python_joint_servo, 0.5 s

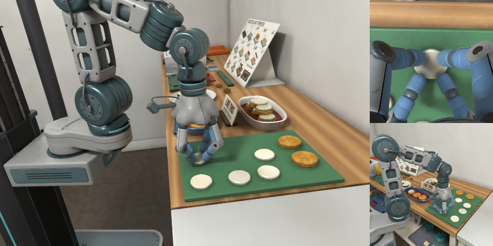R joints 20 -3 -9 133 0 56 -73, 458 -130 37, 0 0 -100, 56 83 0, 29, tips 0 -24 156, 24 0 155, 0 23 155, -24 0 155. Torso joints 504. Base. Camera 497 -712 390, -10 90 -42, 99 7 -8
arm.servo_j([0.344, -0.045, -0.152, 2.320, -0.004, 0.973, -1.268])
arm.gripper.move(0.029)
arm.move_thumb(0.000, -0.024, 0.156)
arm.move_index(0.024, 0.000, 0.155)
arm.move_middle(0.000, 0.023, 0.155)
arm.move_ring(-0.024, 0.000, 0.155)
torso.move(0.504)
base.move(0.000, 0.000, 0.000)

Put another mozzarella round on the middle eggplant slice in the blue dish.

arm.servo_j([0.327, -0.049, -0.204, 2.281, -0.004, 1.065, -1.247])
arm.gripper.move(0.014)
arm.move_thumb(0.000, -0.020, 0.155)
arm.move_index(0.018, 0.000, 0.153)
arm.move_middle(0.000, 0.017, 0.153)
arm.move_ring(-0.019, 0.000, 0.153)
